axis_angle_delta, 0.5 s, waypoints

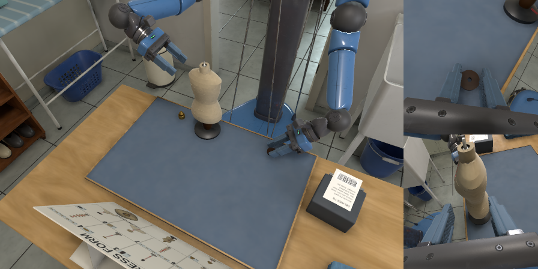R 563 -163 268, 0 84 -54, 100 0 -1, 57. L 561 190 27, 40 -68 -61, -87 -50 0, 31. Base. Camera 1154 281 821, -53 -33 -78, -48 88 -5

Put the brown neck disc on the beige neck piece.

left position: 3.0 -7.1 17.7; rotation: 0.23 0.33 -0.92 5.7; gripper: 2.5
base: 0.0 0.0 0.0
